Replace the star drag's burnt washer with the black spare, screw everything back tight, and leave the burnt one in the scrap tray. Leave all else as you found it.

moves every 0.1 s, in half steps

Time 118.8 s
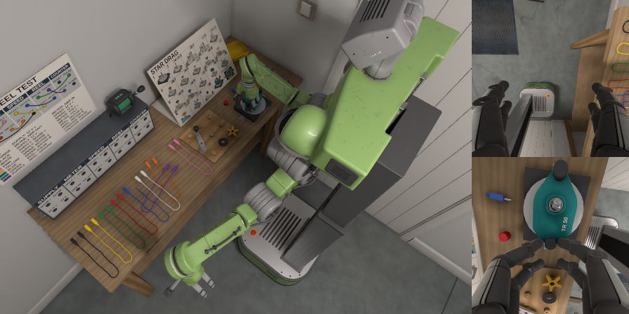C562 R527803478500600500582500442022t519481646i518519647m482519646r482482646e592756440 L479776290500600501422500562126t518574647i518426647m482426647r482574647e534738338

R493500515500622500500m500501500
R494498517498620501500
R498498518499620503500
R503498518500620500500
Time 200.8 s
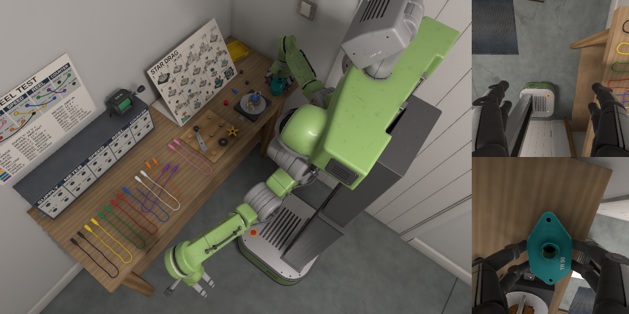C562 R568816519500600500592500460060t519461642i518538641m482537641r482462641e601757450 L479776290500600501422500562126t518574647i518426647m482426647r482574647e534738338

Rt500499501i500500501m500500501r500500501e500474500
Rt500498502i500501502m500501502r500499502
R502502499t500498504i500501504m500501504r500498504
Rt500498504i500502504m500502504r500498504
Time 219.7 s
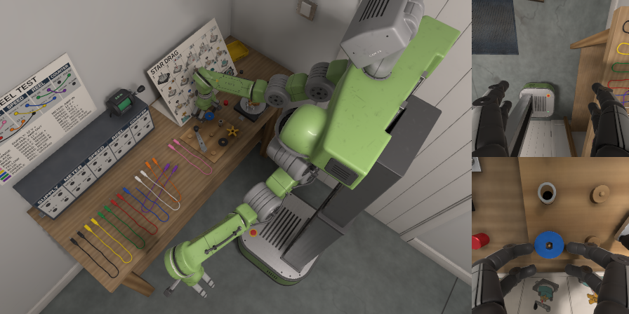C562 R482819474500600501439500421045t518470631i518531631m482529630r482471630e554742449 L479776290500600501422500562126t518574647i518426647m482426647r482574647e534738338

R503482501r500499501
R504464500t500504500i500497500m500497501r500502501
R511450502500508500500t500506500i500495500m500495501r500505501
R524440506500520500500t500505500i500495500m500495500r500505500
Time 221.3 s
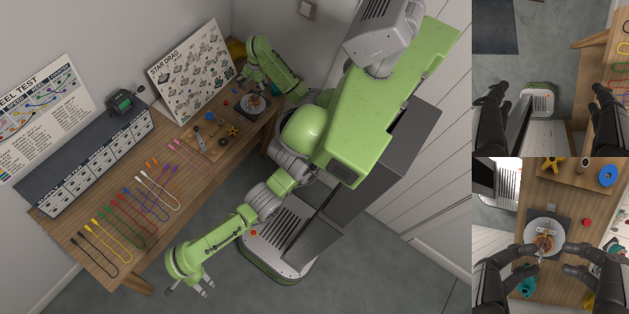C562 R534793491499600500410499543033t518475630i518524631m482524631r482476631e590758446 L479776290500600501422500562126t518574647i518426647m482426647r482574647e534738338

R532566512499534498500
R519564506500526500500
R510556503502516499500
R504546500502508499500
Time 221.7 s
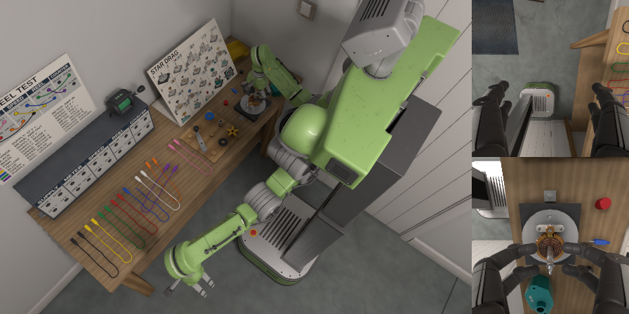C562 R538806493500600500420500560033t518475630i518524631m482524631r482476631e594763444 L479776290500600501422500562126t518574647i518426647m482426647r482574647e534738338

R504536499
R502526499
R502514499501500502500
hold
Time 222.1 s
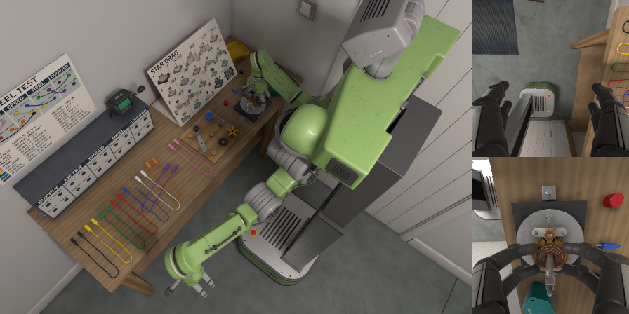C562 R538812493500600500421500561033t518475630i518524630m482524630r482476630e595764443 L479776290500600501422500562126t518574647i518426647m482426647r482574647e534738338

hold
Rt500503500i500497500m500497500r500502500
Rt500509500i500492500m500492500r500508500
Rt500504500i500497500m500497500r500503500
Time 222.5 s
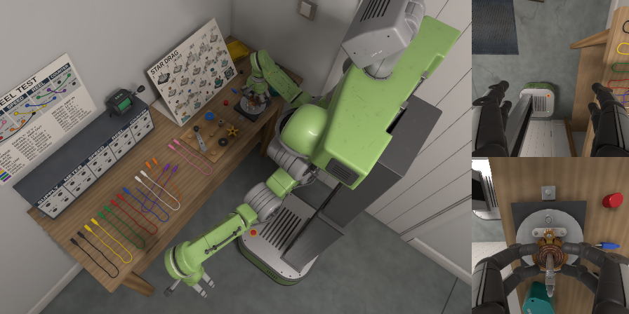C562 R538812493500600500421500561028t518478630i518522630m482522630r482478630e595764443 L479776290500600501422500562126t518574647i518426647m482426647r482574647e534738338

Rt500502499i500497499m500497499r500503499
Rt500503497i500494496m500493496r500506496
hold
hold
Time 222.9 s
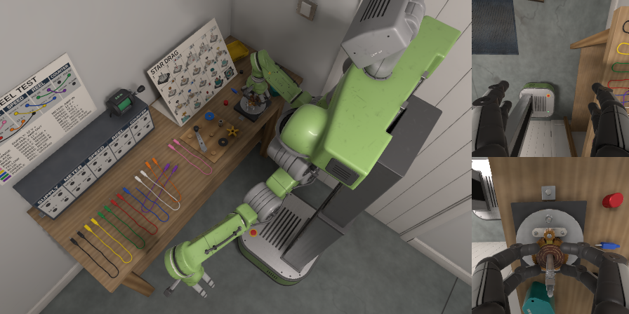C562 R538812493500600500421500561027t518478630i518521630m482522630r482478630e595764443 L479776290500600501422500562126t518574647i518426647m482426647r482574647e534738338

R504492499
R504482499
R503468501
R503460501
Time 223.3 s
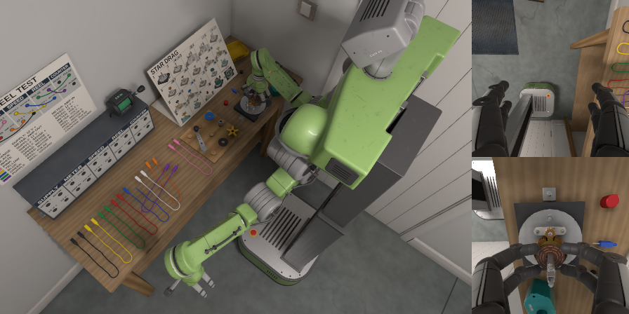C562 R538810493500600500421500561027t518478630i518521630m482522630r482478630e595763443 L479776290500600501422500562126t518574647i518426647m482426647r482574647e534738338

R503454501
R502454499
R502462499
R503472501
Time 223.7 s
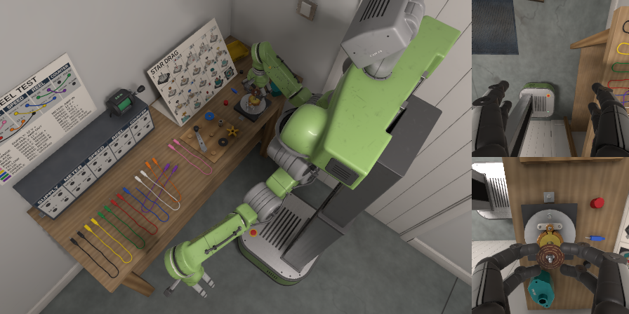C562 R538800493500600501421499561027t518478630i518521630m482522630r482478630e594762445 L479776290500600501422500562126t518574647i518426647m482426647r482574647e534738338

R503484503
R505496502
R505504502
R503508501
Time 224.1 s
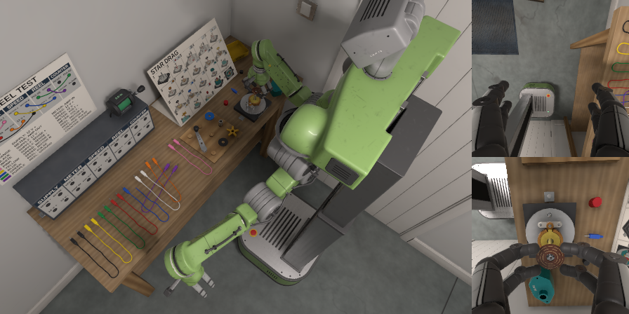C562 R539798493500600500421500561027t518478630i518521630m482521630r482478630e593761445 L479776290500600501422500562126t518574647i518426647m482426647r482574647e534738338

R503508501
R502508499
hold
hold
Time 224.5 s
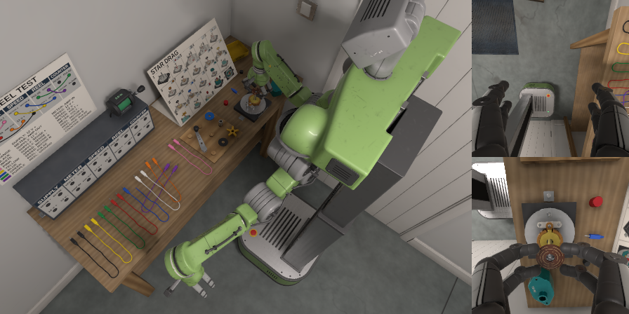C562 R539799494500600500421499561027t518478629i518521629m482521630r482478630e593761445 L479776290500600501422500562126t518574647i518426647m482426647r482574647e534738338

hold
R502498499
R501490497
R501476497
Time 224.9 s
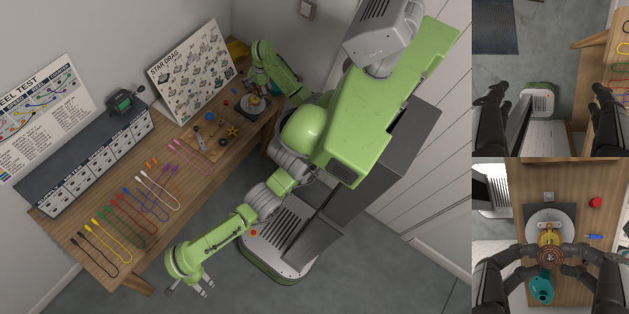C562 R539798493500600500421500561027t518478630i518521629m482521630r482478630e593761445 L479776290500600501422500562126t518574647i518426647m482426647r482574647e534738338

R503464501
R503464514501496502500
R501468532503490501500
R500472551504484500500
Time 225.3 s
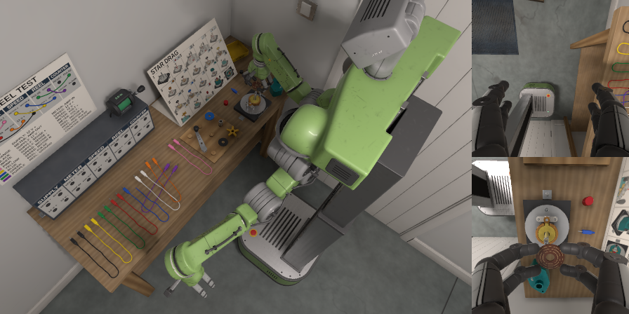C562 R538791498499600502418498557027t518478630i518521629m482522630r482478630e591758448 L479776290500600501421500562126t518574647i518426647m482426647r482574647e534738338

R496474565505478502500
R492476577508470504500
R492478588510462505500
R489478598513454506500
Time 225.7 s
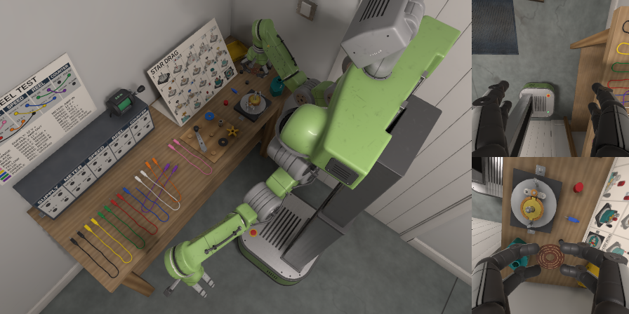C562 R536786515496600506407494536027t518478630i518521629m482522630r482478630e586754457 L479776290500600501422500562126t518574647i518426647m482426647r482574647e534738338

R486478606517448506500
R479480610519444506500
R475484610520442503500
R472486609522442502500
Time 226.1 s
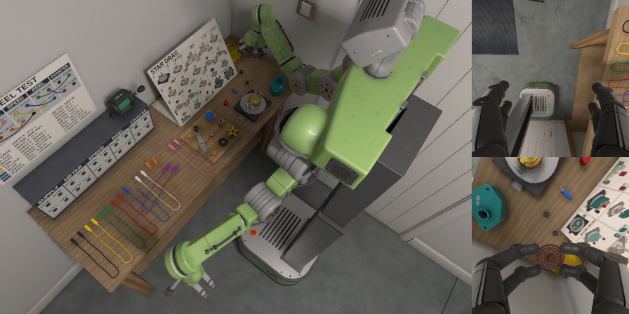C562 R531783538489598515401490495027t518478630i518521629m482522630r482478630e581749469 L479776290500600501422500562126t518574647i518426647m482426647r482574647e534738338

R471488607524444502500
R468490599523450500500
R468494591521456499500
R468496580519462499500
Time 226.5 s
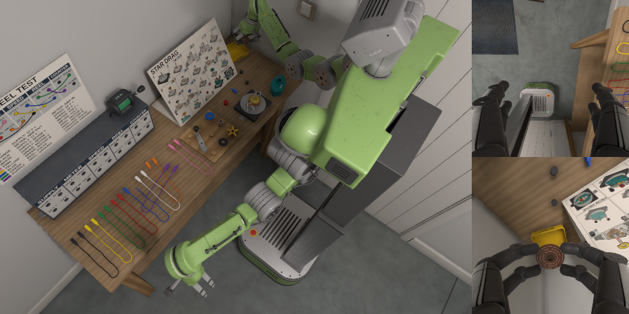C562 R524782559483596523409494460027t518478630i518521629m482522630r482478630e577739480 L479776290500600501422500562126t518574647i518426647m482426647r482574647e534738338

R468498574517468500500
R470504562513476500500
R475508552511480500500
R479514540509486501500
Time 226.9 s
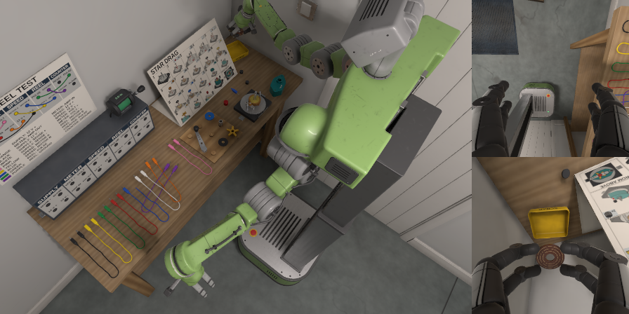C562 R518783572480594528417499444027t518478630i518521629m482522630r482478630e572728489 L479776290500600501422500562126t518574647i518426647m482426647r482574647e534738338

R484516527506490500500e487456522
R492512514e492472512
Re497492503
hold
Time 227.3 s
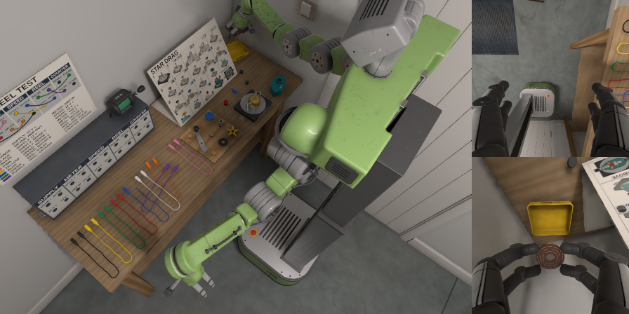C562 R516785575479594529419500441027t518478630i518521629m482522630r482478630e571723492 L479776290500600501422500562126t518574647i518426647m482426647r482574647e534738338

R501496497503500501500
hold
hold
hold
Rt500504499i500495499r500507497
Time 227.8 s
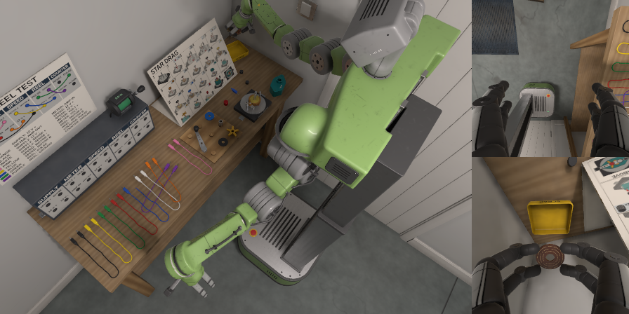C562 R516785575479593529419500441027t518478630i518521629m482522630r482478630e571724492 L479776290500600501422500562126t518574647i518426647m482426647r482574647e534738338

R502502499 L502502499
R502512499e499506503 L502514499e498516501
R503526497e499520503 L502528499e498532501
R503540497e499526503 L502542499e498540501
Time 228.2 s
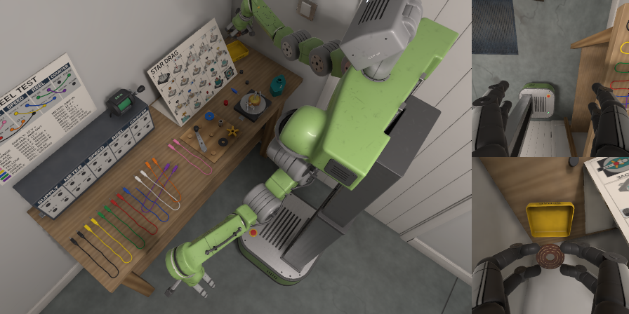C562 R516788575479593529419500441027t518478630i518521630m482522630r482478630e571726492 L479779290500600501421500562126t518574647i518426647m482426647r482574647e534741338

R502536499e499524503 L501536497e501532502
R502528499e499526503 L502530499e498528501
R502524499e499528503 L502526499e498530501
R501528497e499528503 L502530499e498532501
